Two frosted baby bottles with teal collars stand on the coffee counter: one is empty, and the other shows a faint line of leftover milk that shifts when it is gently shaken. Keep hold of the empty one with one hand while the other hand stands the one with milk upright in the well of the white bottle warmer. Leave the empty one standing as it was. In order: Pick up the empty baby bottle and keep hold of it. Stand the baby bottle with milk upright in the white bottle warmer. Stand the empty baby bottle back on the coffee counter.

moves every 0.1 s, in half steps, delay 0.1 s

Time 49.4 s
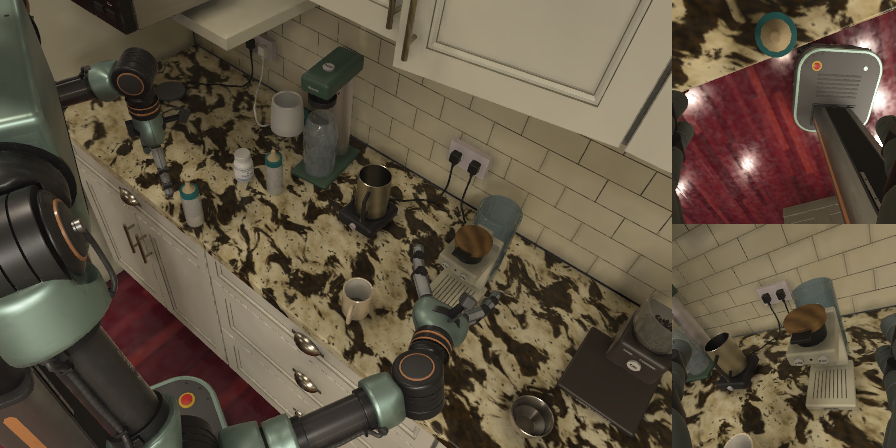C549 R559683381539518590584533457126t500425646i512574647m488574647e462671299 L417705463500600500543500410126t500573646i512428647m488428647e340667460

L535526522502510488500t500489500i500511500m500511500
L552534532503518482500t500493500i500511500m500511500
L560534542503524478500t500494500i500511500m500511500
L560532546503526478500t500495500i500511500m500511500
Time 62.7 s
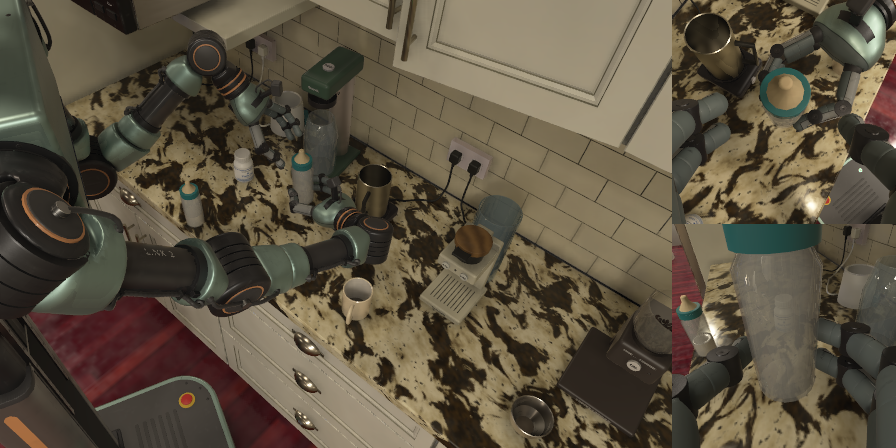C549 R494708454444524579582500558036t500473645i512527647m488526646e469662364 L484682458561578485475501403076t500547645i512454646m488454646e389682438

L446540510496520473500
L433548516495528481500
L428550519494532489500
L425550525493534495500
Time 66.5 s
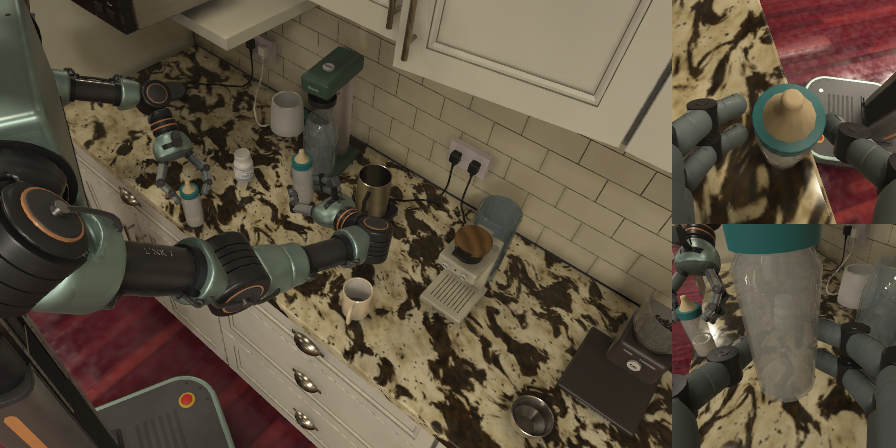C549 R494708455444524579582500558036t500473645i512527647m488526646e469662364 L427733472537567436414500449048t500533645i512467646m488467647e341659476

Lt500495500i500505500m500505500
Lt500501500i500505500m500505500
Lt500501500i500505500m500505500
Li500505500m500499500
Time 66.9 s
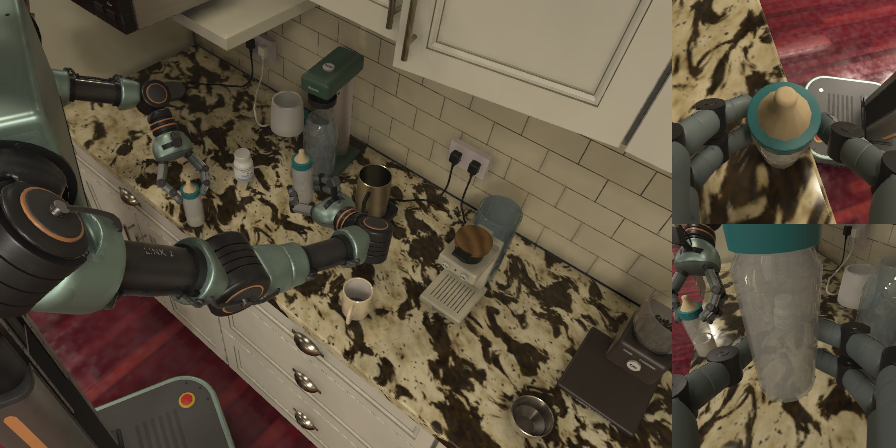C549 R494708455444524579582500558036t500473645i512527647m488526646e469662364 L427733472537567436414500449039t500529646i512473647m488472647e341659476

Li500505500m500499500
Li500501500m500501500
Lt500494499i500503499m500506499
Lt500488497i500507498m500510498
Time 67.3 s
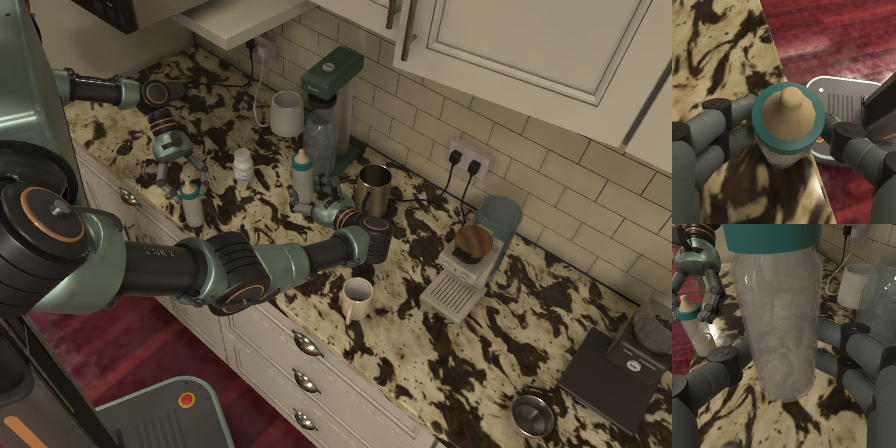C549 R494708455444524579582500558036t500473645i512527647m488526646e469662364 L427733472537567436414500449040t500531646i512476647m488472647e341659476

L499496496t500489497m500508498
L501484496t500489497i500508498m500509498
L504470499500498498500t500489497i500509497m500510497
L514448502500492498500t500487497i500510497m500511497
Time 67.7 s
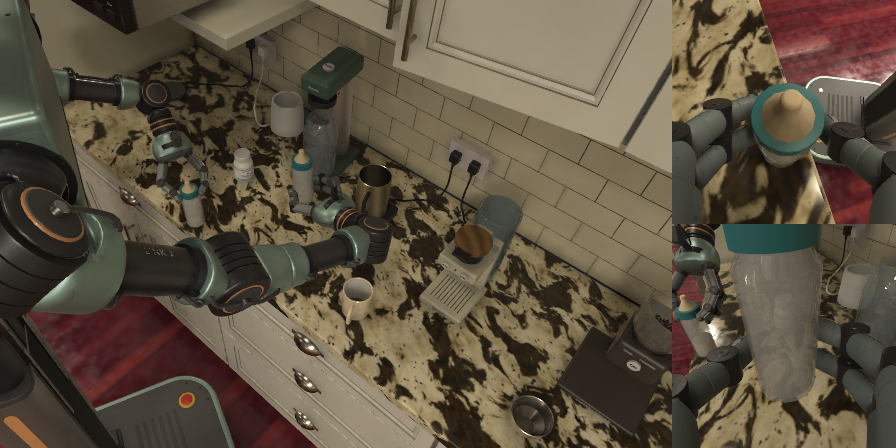C549 R494708455444524579582500558036t500473645i512527647m488526646e469662364 L427732472537567436414500449036t500528645i512477646m488474647e341658476

L525432506500486500500m500511497
L543426511500476500500t500485496i500510497m500512497
L558428515500466500500t500483495i500511497m500514496
L562440520498462500500i500512497
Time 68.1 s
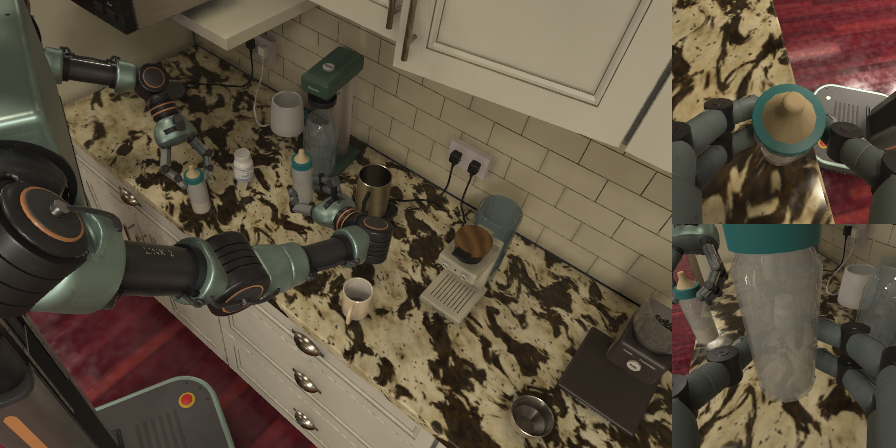C549 R494708455444524579582500558036t500473645i512527647m488526646e469662364 L432720474544567440419500441035t500528645i512478646m488475646e338649484

L561450524498462498500
L555464525500462498500
L554470529500460498500
L550474532500460500500
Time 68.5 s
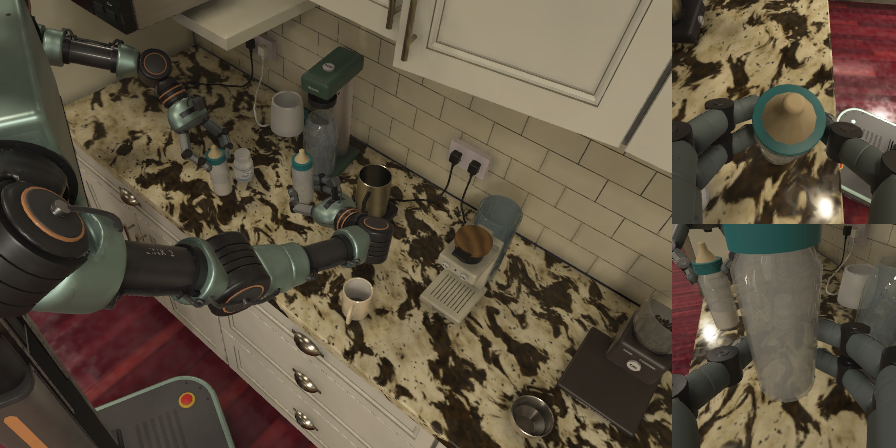C549 R494708455444524579582500558036t500473645i512527647m488526646e469662364 L445710479558567454438500422034t500528645i512478646m488475646e338643489

L547478534500460500500
L543482535500460498500
L541484539500460498500
L538486542500462500500
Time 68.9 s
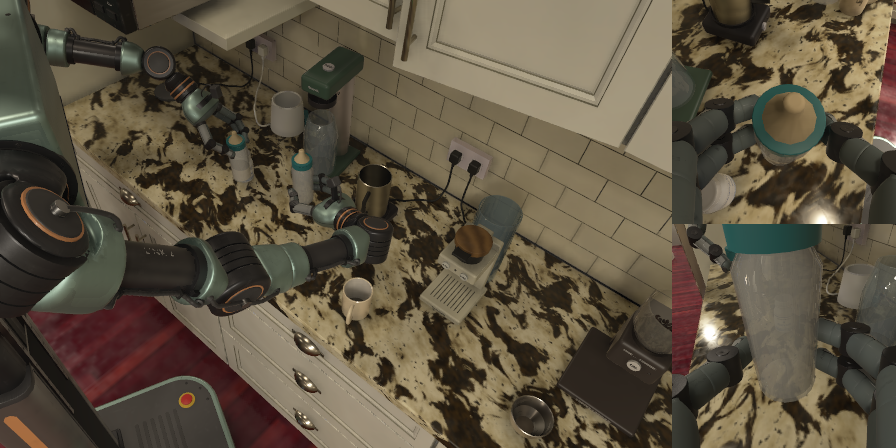C549 R494708455444524579582500558036t500473645i512527647m488526646e469662364 L456706487569567471462500408034t500528645i512478646m488475646e340646488

L535488546500462500500
L533492550502460500500
L530492553502460500500
L529494559500460500500
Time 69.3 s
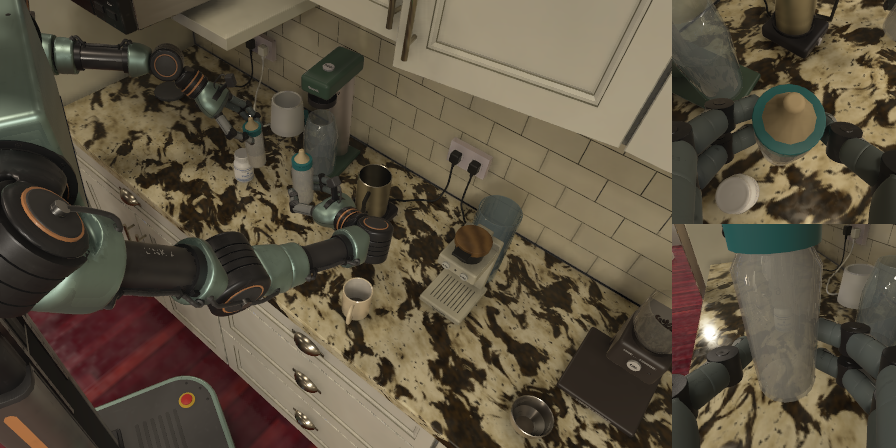C549 R494708455444524579582500558036t500473645i512527647m488526646e469662364 L463704498574567491488500401034t500528645i512478646m488475646e343652486

L526494565500460500500
L525496571500460500500
L525498577502460498500
L521500584502462498500
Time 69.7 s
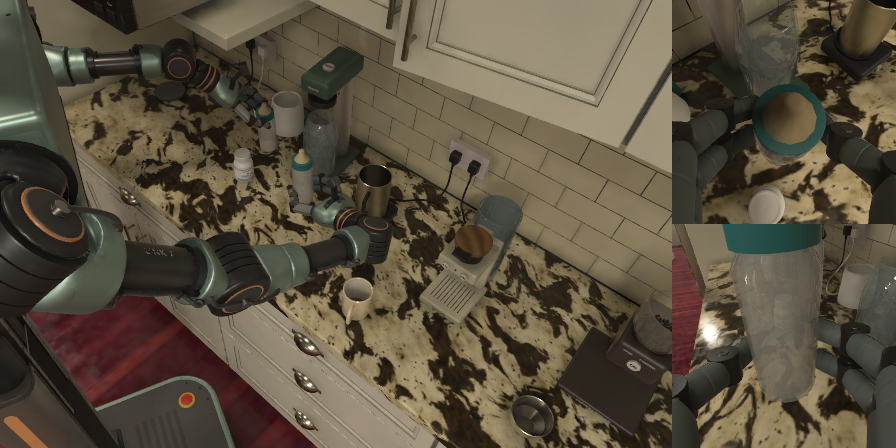C549 R494708455444524579582500558036t500473645i512527647m488526646e469662364 L469704512573567512516499401034t500528645i512478646m488475646e350659482

L520498592500462500500
L519498602500464500500
L516498606500466500500
L513498609502468500500
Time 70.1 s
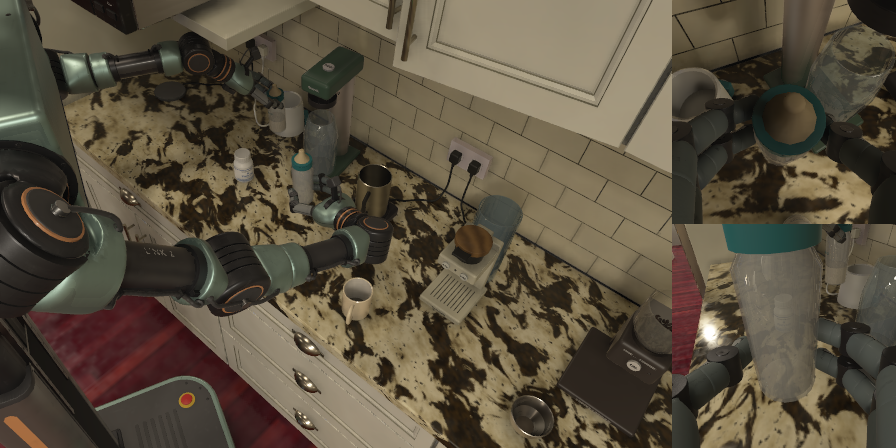C549 R494708455444524579582500558036t500473645i512527647m488526646e469662364 L474704532568567530541499409034t500528645i512478646m488475646e361664482

L514496603502472500500
L513496599502476500500
L512494593502480500500
L507494570500486500500
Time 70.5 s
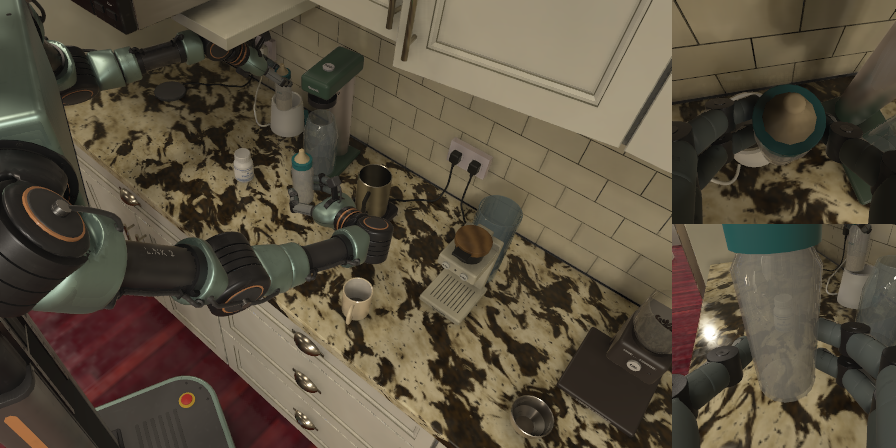C549 R494708455444524579582500558036t500473645i512527647m488526646e469662364 L477705555560567543559500419034t500528645i512478646m488475646e375664485

L505492547500490500500
L501494520
hold
L499496496
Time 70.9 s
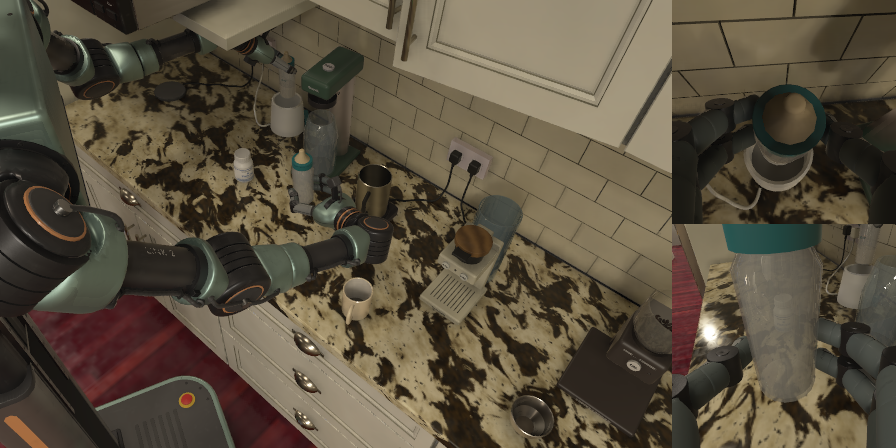C549 R494708455444524579582500558036t500473645i512527647m488526646e469662364 L479704566557567548565499424034t500528645i512478646m488475646e383662488

L499496496502500498500
hold
hold
L500508500498500502500
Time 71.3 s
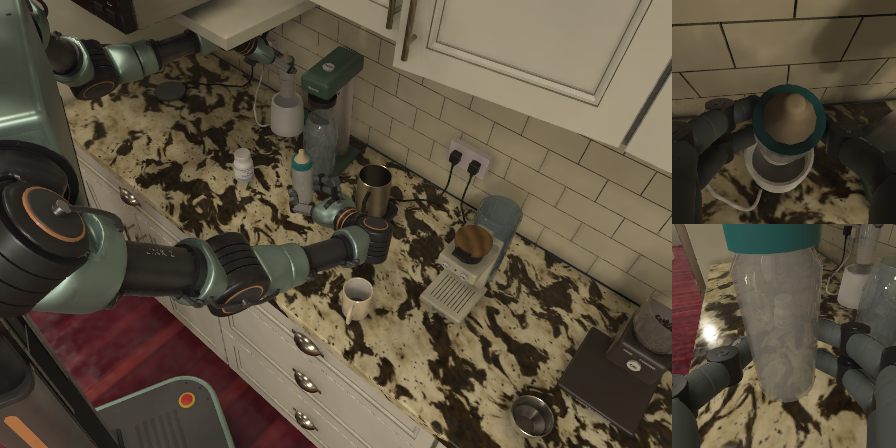C549 R494708455444524579582500558036t500473645i512527647m488526646e469662364 L478704566557567548565500424034t500528645i512478646m488475646e383662487

L500522502495500503500
L500540502493500503500
L500552500493500503500
L498556498
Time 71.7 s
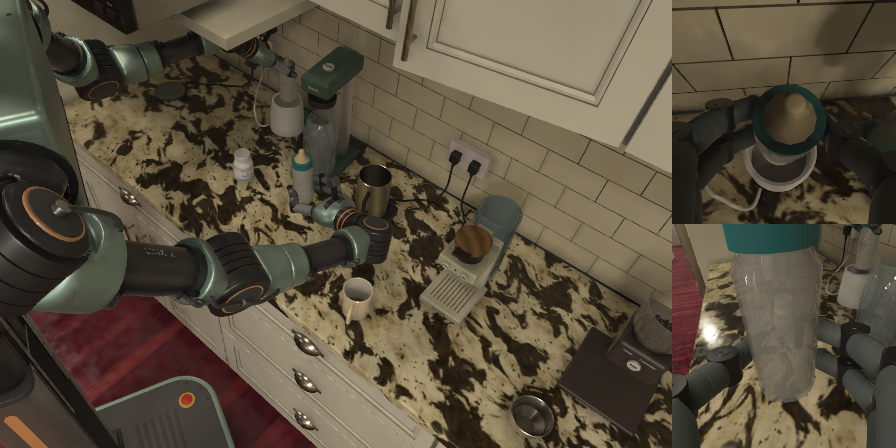C549 R494708455444524579582500558036t500473645i512527647m488526646e469662364 L479709567556569546565499424034t500528645i512478646m488475646e386662487

L499554496
L497542495
L499528496
L498518498
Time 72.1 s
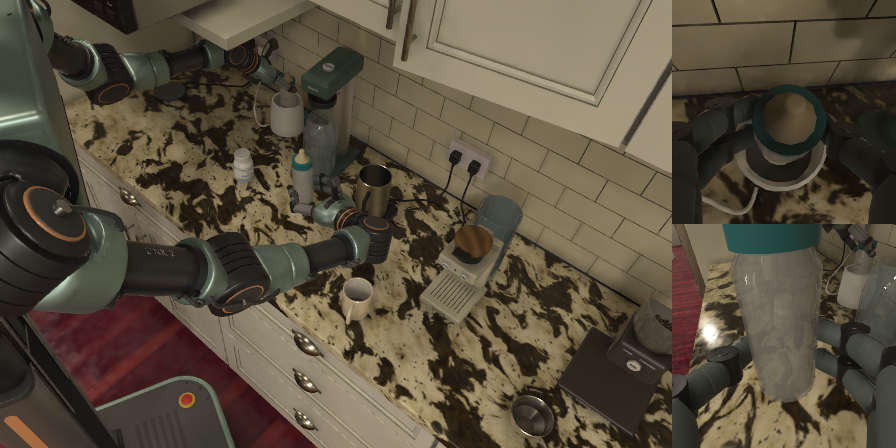C549 R494708455444524579582500558036t500473645i512527647m488526646e469662364 L479721567555570545565497424034t500528645i512478646m488475646e391663485

L498514498
L498508498
hold
hold
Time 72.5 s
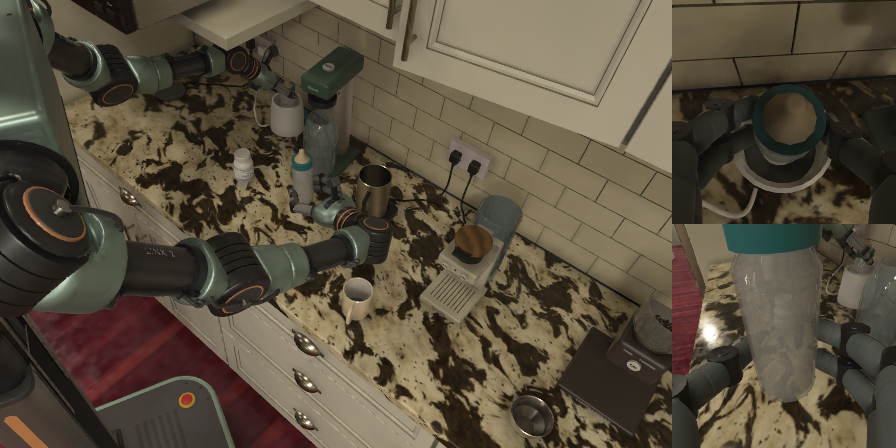C549 R494708455444524579582500558036t500473645i512527647m488526646e469662364 L479725567555570545565498424034t500528645i512478646m488475646e393663485

hold
hold
L499496496t500487496i500509497m500511497
Lt500496499i500503499m500504499
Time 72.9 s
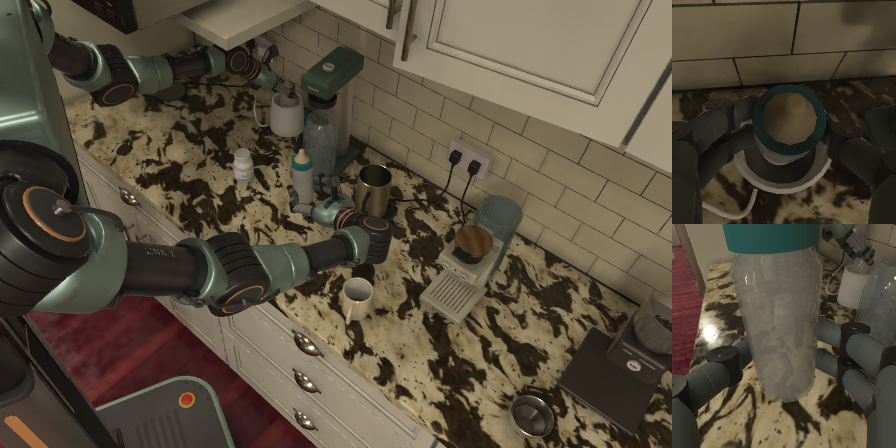C549 R494708455444524579582500558036t500473645i512527647m488526646e469662364 L479725567555570545565498424034t500528645i512478646m488475646e393663485

L499494496t500501500i500499500m500499500
Lt500502500i500498500m500498500
Lt500503500i500497500m500496500
Lt500504500i500496500m500496500
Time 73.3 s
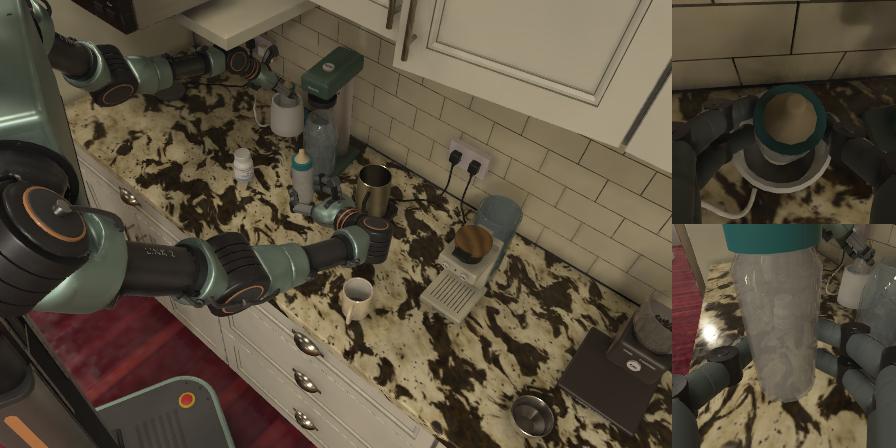C549 R494708455444524579582500558036t500473645i512527647m488526646e469662364 L479725567555570545565498424038t500530645i512477646m488474646e393663485

Lt500511500i500485500m500488500
Lt500517500i500479500m500482500
Lt500513500
Lt500508500
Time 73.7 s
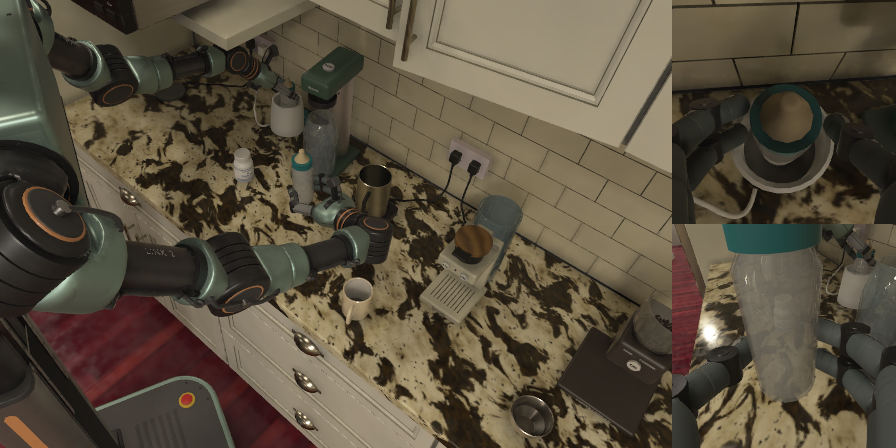C549 R494708455444524579582500558036t500473645i512527647m488526646e469662364 L479725567555570545565498424058t500540646i512465647m488464647e393663485

hold
hold
L496494497
L493480493
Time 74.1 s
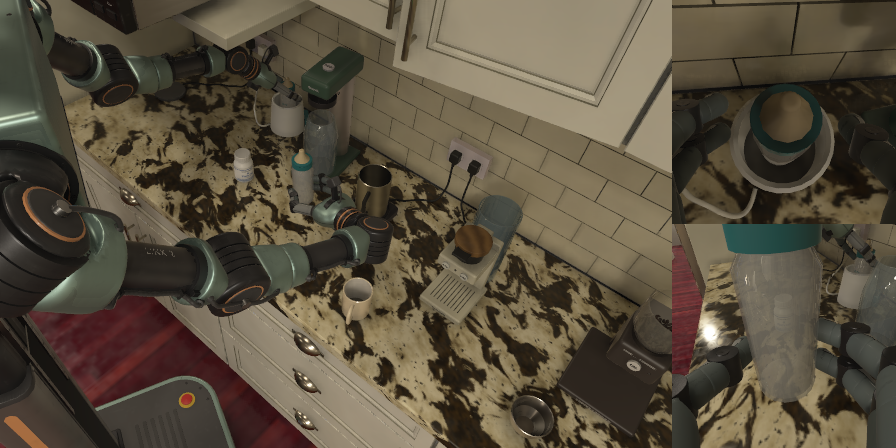C549 R494708455444524579582500558036t500473645i512527647m488526646e469662364 L479725567555570545565498424076t500547646i512454646m488454647e393663485

L486462486
L471450475
L459444467
R497496495 L459452463
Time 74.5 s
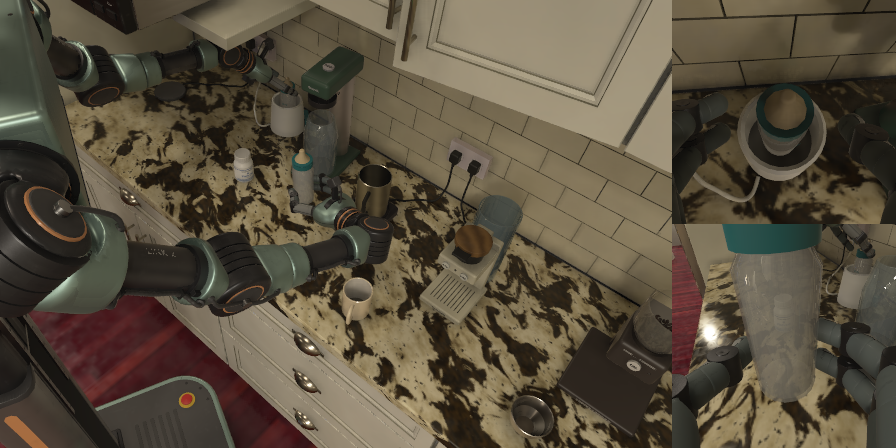C549 R494708455444524579582500558036t500473645i512527647m488526646e469662364 L475718564555570545565498424076t500547646i512454646m488454647e385664485

L466460460503502496500
L474470447507508493500
L479472428513516492500
L482474408515520494500
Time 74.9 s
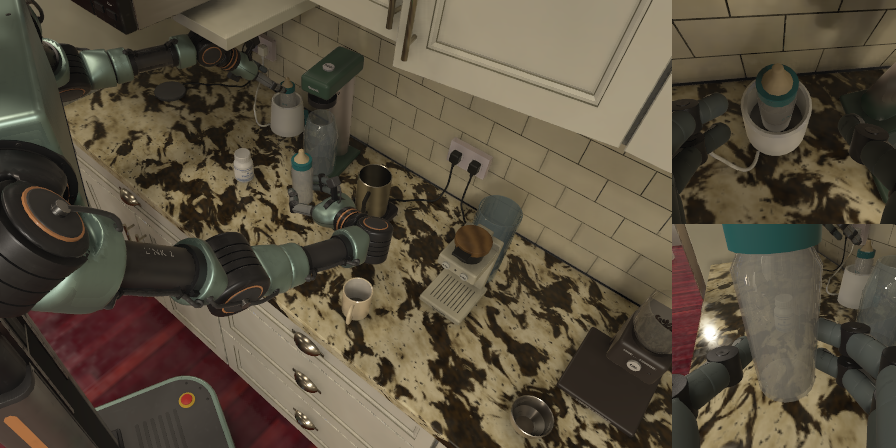C549 R494708455444524579582500558036t500473645i512527647m488526646e469662364 L468710555559567546562499422076t500547646i512454646m488454647e369663485

L486474397515524496500
L491474391512526500500
L497476390512524502500
L501476391512524504500
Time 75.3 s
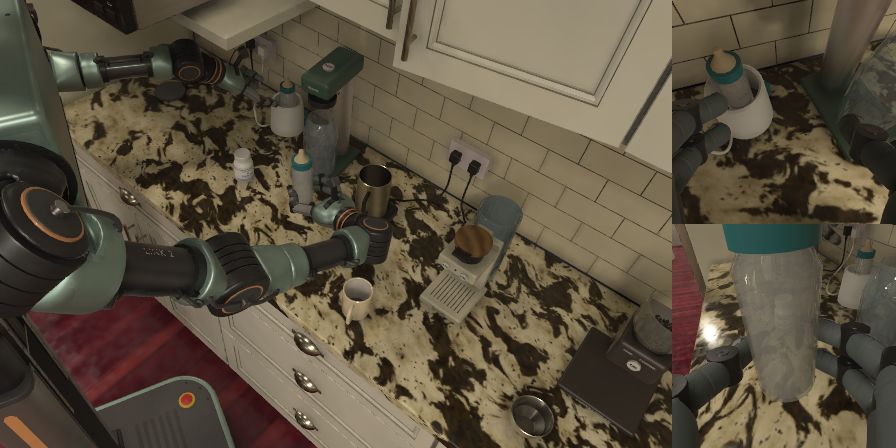C549 R494708454444524579582500558036t500473645i512527647m488526646e469662364 L466705534567562542548506413076t500547646i512454646m488454647e354661482

L503476389509524505500
L507474392507524507500
L509472390507524507500
L511468392505526509500
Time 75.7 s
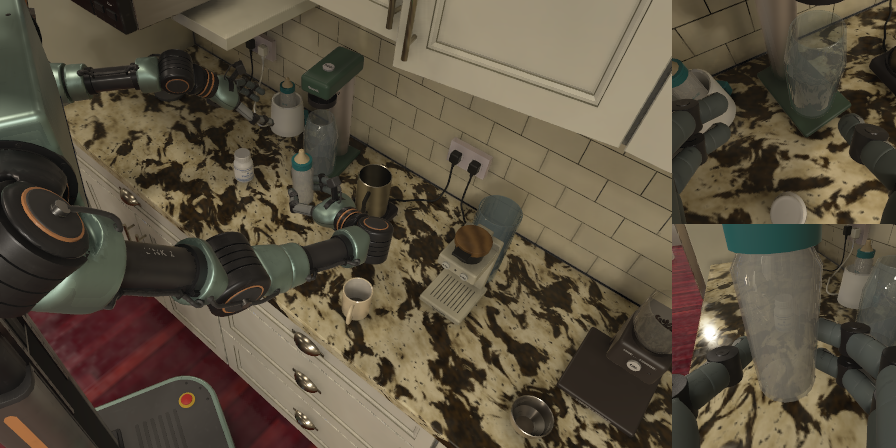C549 R494708455444524579582500558036t500473645i512527647m488526646e469662364 L468701512571562534533514407076t500547646i512454646m488454647e348663476

L512466395503526509500
L516464397500526510500
L518460396498528512500
L522456398496528514500
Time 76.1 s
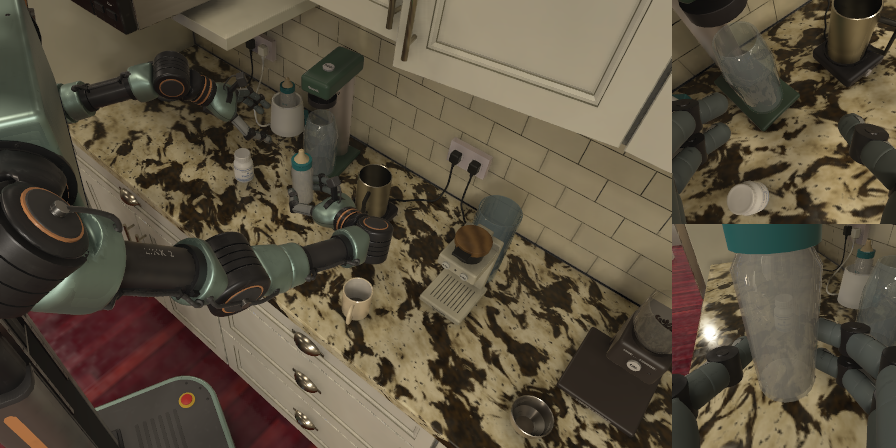C549 R494708455444524579582500558036t500473645i512527647m488526646e469662364 L470694491572566523515518403076t500547646i512454646m488454647e351671464

L524454400494530515500
L527452407489530517500
L527452415485530518500
L525456429485528518500
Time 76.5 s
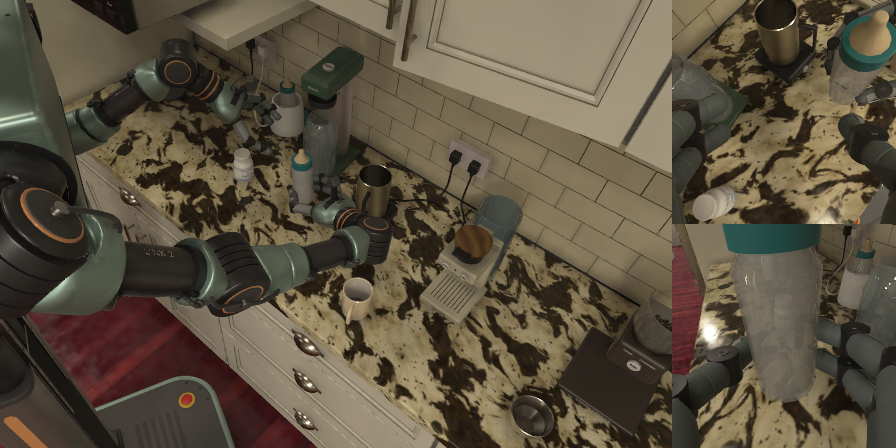C549 R494708454444524579582500558036t500473645i512527647m488526646e469662364 L476685471567574504493512401076t500547646i512454646m488454647e367680449

L521460443485524516500
L514470460488518514500
L510480473490512511500
L504488486
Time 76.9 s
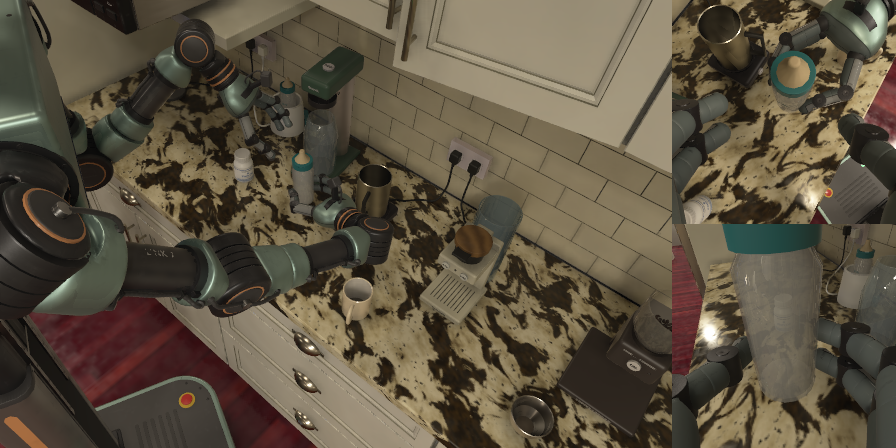C549 R495708454444524579582500558036t500473645i512527647m488526646e469662364 L480678460558580487477502403076t500547646i512454646m488454647e388682443

L499496496498502502500
hold
hold
hold
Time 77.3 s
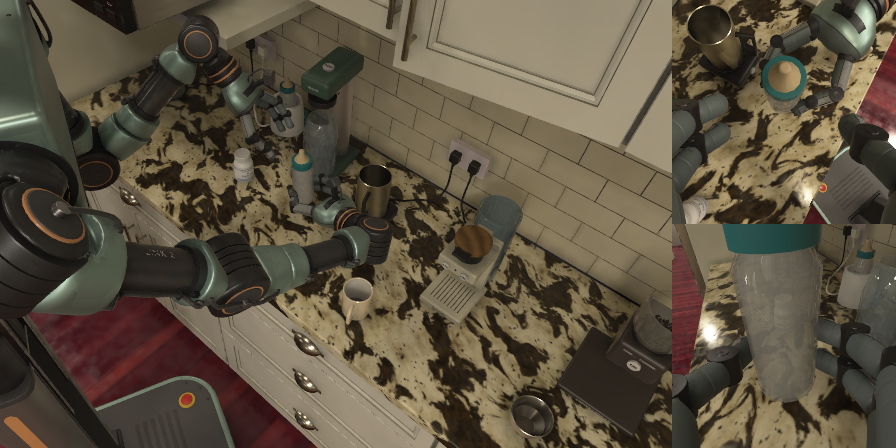C549 R494708454444524579582500558036t500473645i512527647m488526646e469662364 L480677459557581485475500403076t500547646i512454646m488454647e391681443

hold
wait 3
L507512497t500495500i500505500m500505500
L515528494
L530548490t500495500i500505500m500505500
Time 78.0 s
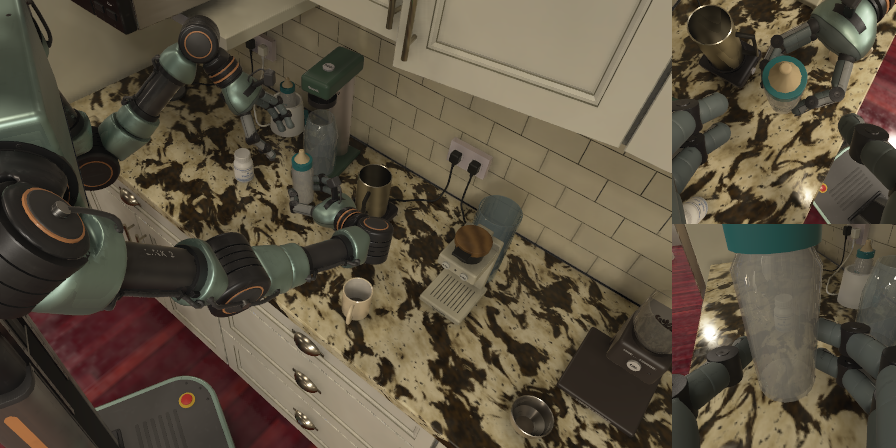C549 R494708454444524579582500558036t500473645i512527647m488526646e469662364 L481678459557581485475500403075t500547646i512454646m488454647e391681443

L538560488t500495500i500505500m500505500
L539560486t500496500i500505500m500505500
L532550489t500495500i500505500m500505500
L526538492t500495500i500505500m500505500
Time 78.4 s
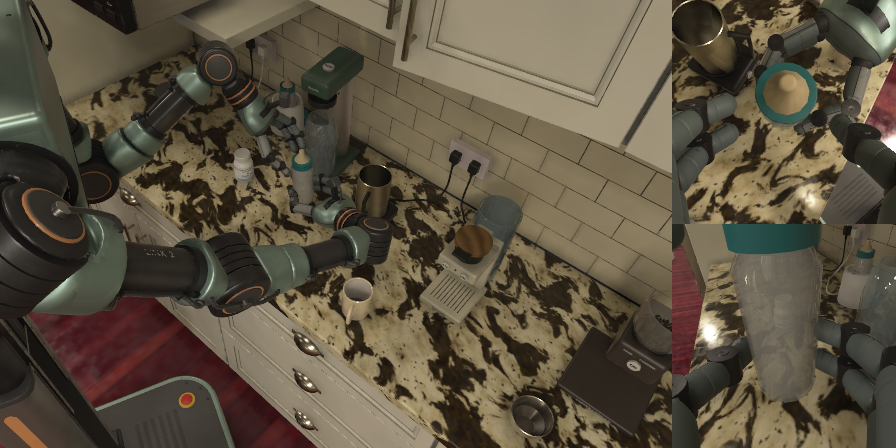C549 R494708454444524579582500558036t500473645i512527647m488526646e469662364 L488690457557581485475499403063t500540646i512461646m488461647e393681434

L519528495t500495500i500505500m500505500
L511514496t500495500i500505500m500505500
L503504496t500495500i500505500m500505500
Lt500495500i500505500m500505500
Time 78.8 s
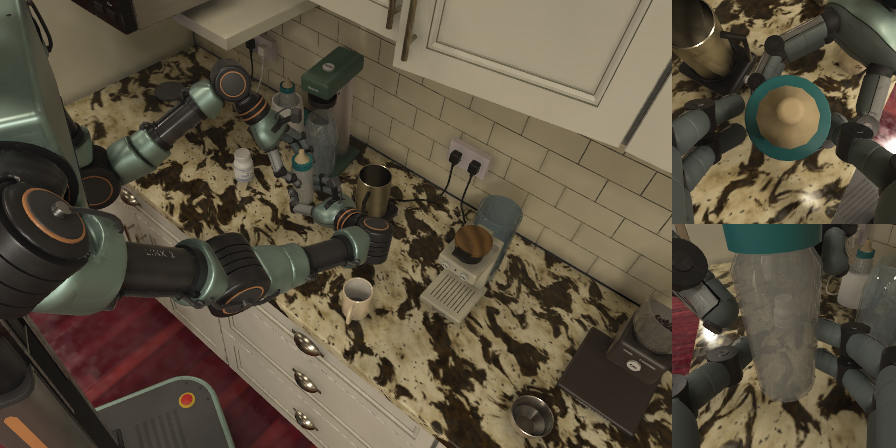C549 R494708454444524579582500558036t500473645i512527647m488526646e469662364 L493696456557581485475500403052t500535646i512466646m488466647e395681430

Lt500495500i500505500m500505500
Lt500495500i500505500m500505500
Lt500495500i500505500m500505500
Lt500500499i500505500m500505500
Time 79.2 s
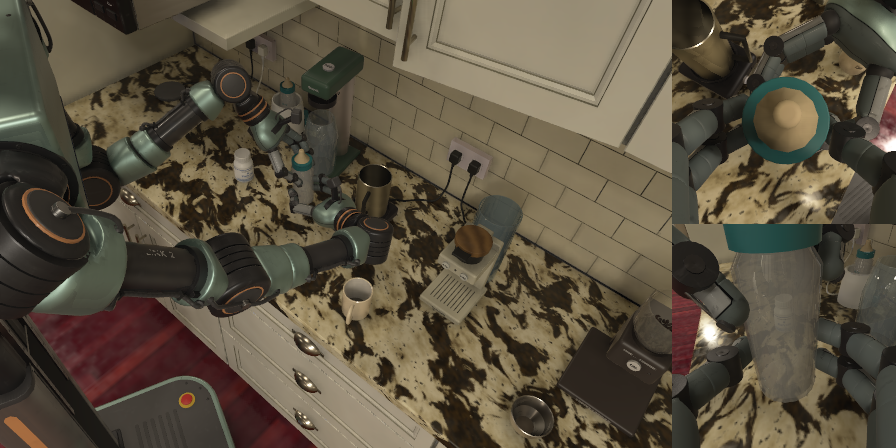C549 R494708454444524579582500558036t500473645i512527647m488526646e469662364 L493696456557581485475500403041t500530646i512471647m488471647e395681430

Lt500496499i500502500m500502500
Lt500489497i500506498m500507498
Lt500482495i500510497m500511497
Lt500481494i500513496m500513496
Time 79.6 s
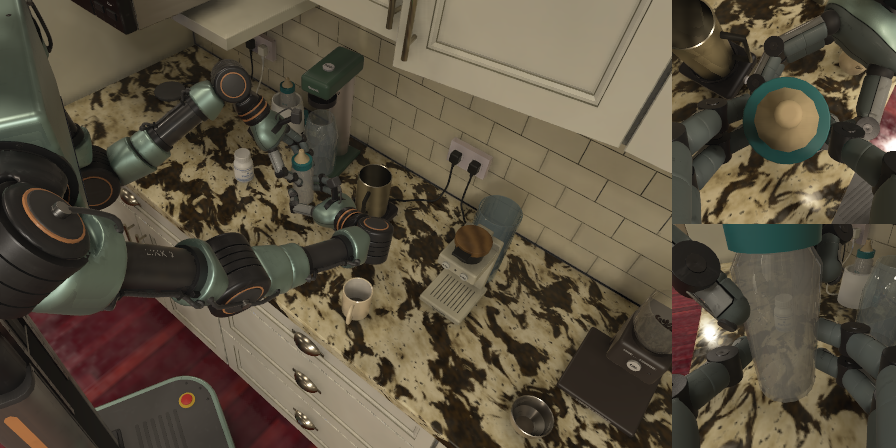C549 R494708454444524579582500558036t500473645i512527647m488526646e469662364 L493696456557581485475500403039t500529645i512473647m488473647e395681430

Lt500481494i500513496m500514496
Rt500513497i500488497m500490498
Rt500504499i500496499m500496499
Rt500499500i500501500m500501500
Rt500498500i500502500m500502500
Rt500497500i500503500m500503500
Rt500496500i500504500m500504500
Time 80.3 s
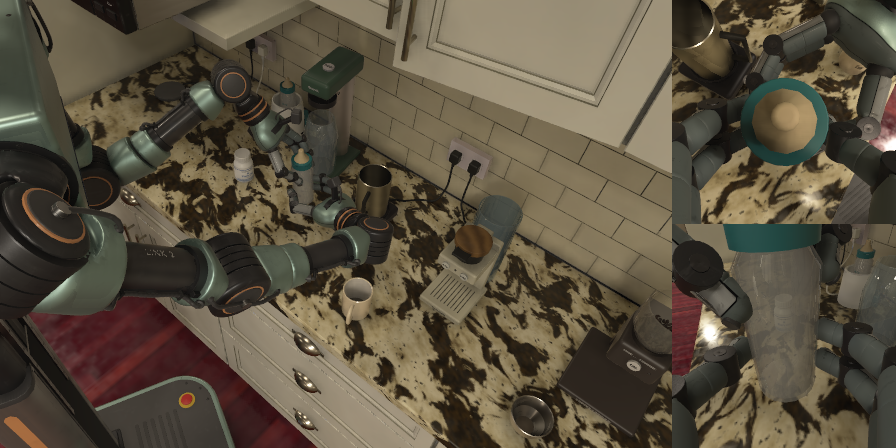C549 R494708454444524579582500558041t500471645i512529647m488528647e469662364 L493696456557581485475500403037t500527645i512474646m488473647e395681430

Rt500488500i500511500m500512500
Rt500483500i500517500m500517500
Ri500514500
hold
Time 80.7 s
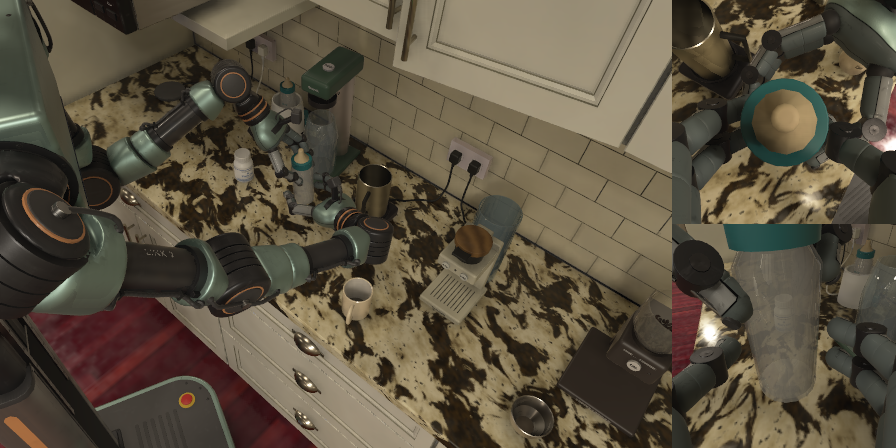C549 R494708454444524579582500558066t500458646i512541647m488541647e469662364 L493696456557581485475500403037t500527645i512474646m488473647e395681430

hold
hold
R499496496
R509492483
R519486467 L496498501
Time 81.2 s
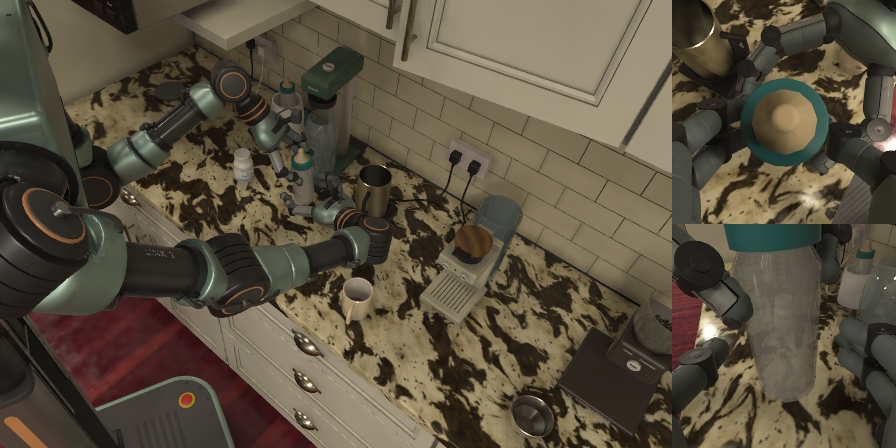C549 R495708454444524579582500558076t500453645i512546647m488546647e469662364 L493696456557581485475500403037t500527645i512474646m488473647e395681430

R535478445 L491496509500496500500
R545470430 L481496517500492500500
R550466423 L470504522500484498500
R548468426 L464514525500476498500
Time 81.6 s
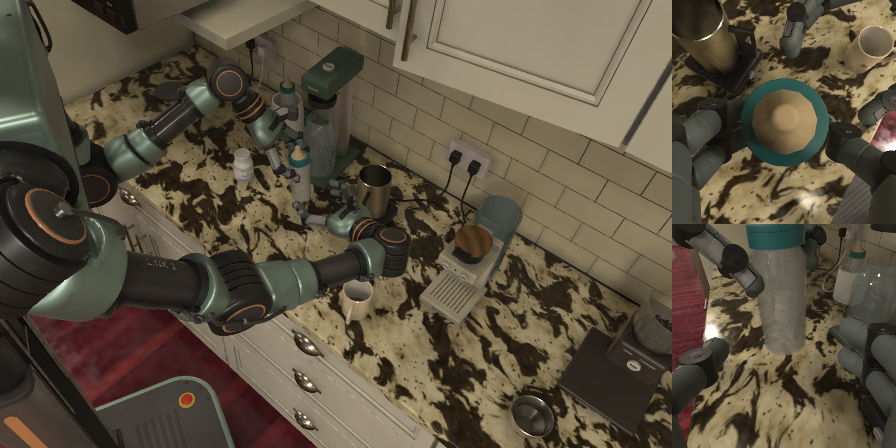C549 R503703443444524579582500558076t500453645i512546647m488546647e470665358 L490696459557581487479500402037t500527645i512474646m488473647e393681432

R540474439 L455534531502468500500
R527480458 L453548541502470500500
R512490478 L455558556500480500500
L459560571
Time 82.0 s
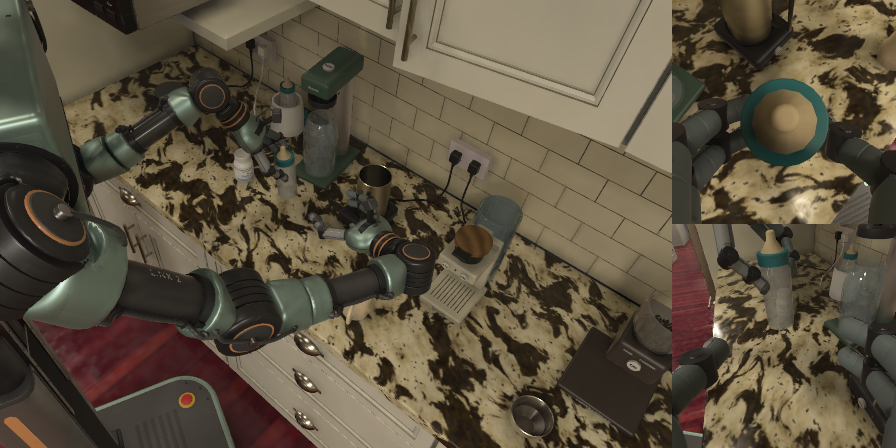C549 R510699432444524579582500558076t500453645i512546647m488546647e474665351 L482704466559581499498500400037t500527645i512474646m488473647e381683433

L465558584500504500500
L470554590500514500500
L478548592500518500500
L484546591502520500500
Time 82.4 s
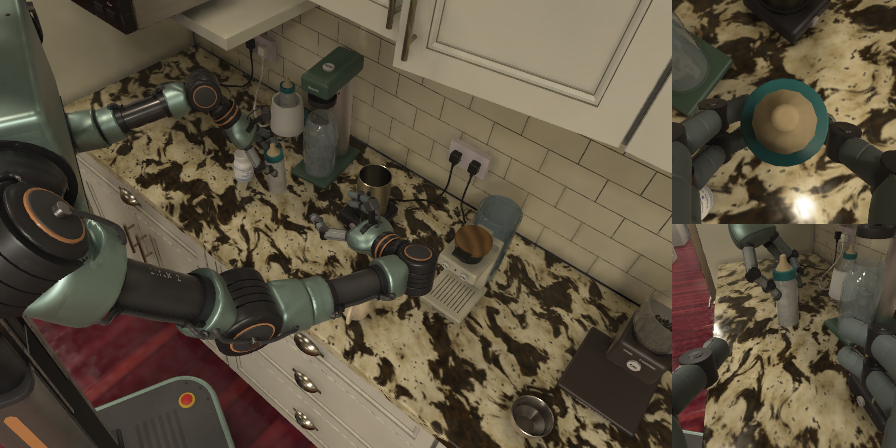C549 R511699432444524579582500558076t500453645i512546647m488546647e474665350 L475716483559581496494500400037t500527645i512474646m488473647e368679454

L489546583502522500500
L493548570500524500500
L495546544500518498500
L497542520502512498500
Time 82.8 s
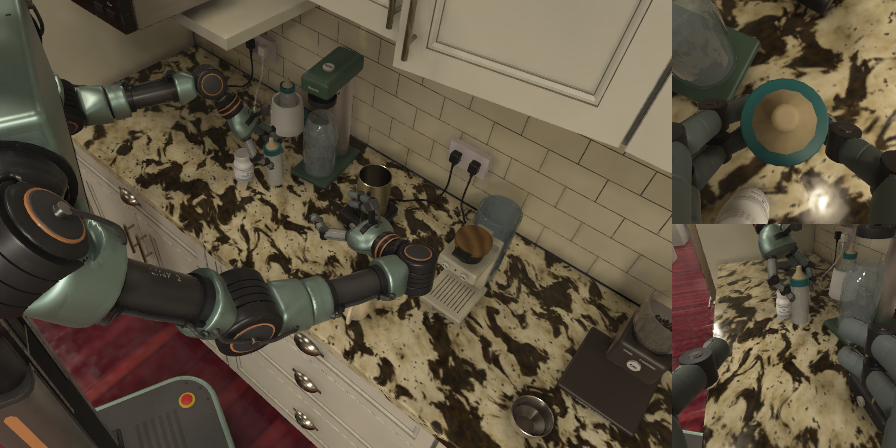C549 R511699432444524579582500558076t500453645i512546647m488546647e474665350 L474727500557581487479500402037t500527645i512474646m488473647e368673470

L497538504502506500500
L500530498
L499524496
R498496498 L498518498
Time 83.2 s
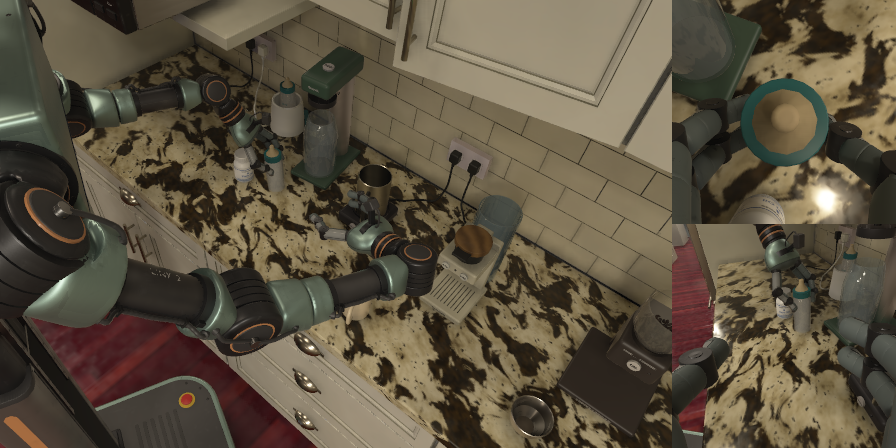C549 R510699432444524579582500558076t500453645i512546647m488546647e474665350 L473734501557581485475500403037t500527645i512474646m488473647e372674470

L498510500
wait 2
Lt500487496i500510497m500511497
Lt500495499i500503499m500504499
Lt500501500i500499500m500499500
Lt500502500i500498500m500498500
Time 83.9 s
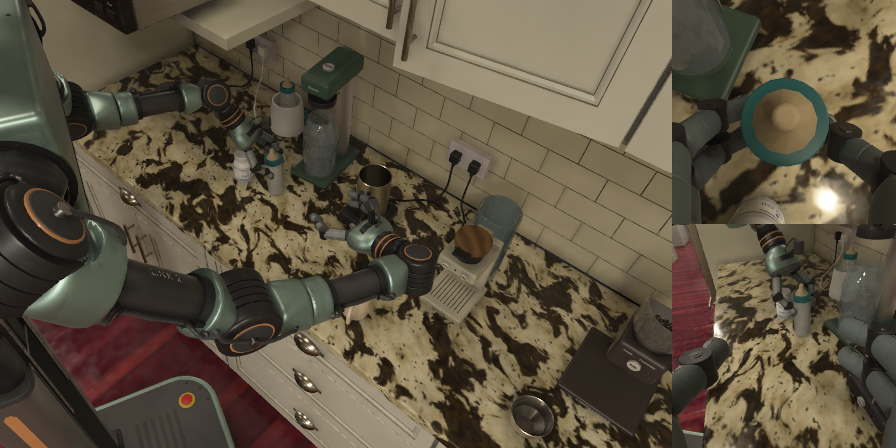C549 R510699432444524579582500558076t500453645i512546647m488546647e474665350 L473736501557581486475500403038t500528645i512473646m488473647e373674469

Lt500503500i500497500m500497500
Lt500504500i500496500m500496500
Lt500512500i500488500m500488500
Lt500517500i500483500m500483500
Lt500514500
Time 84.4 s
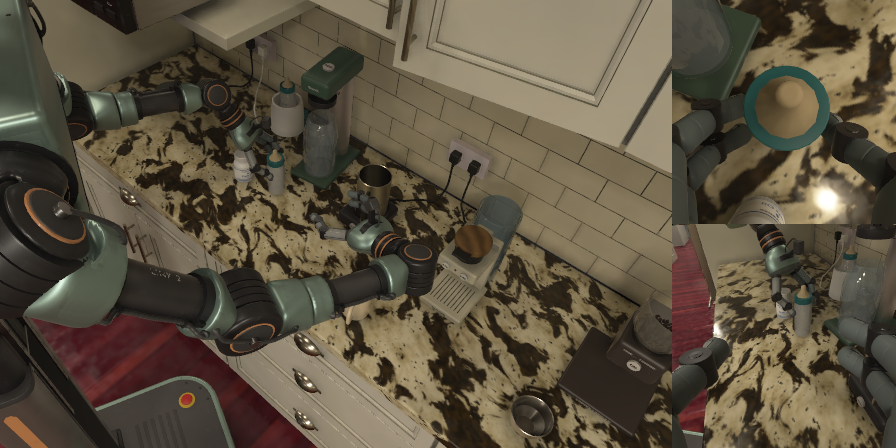C549 R511699432444524579582500558076t500453645i512546647m488546647e474665350 L473737501557581486475500403049t500534645i512468646m488468647e373674469

hold
hold
Lm500499500
L498494498
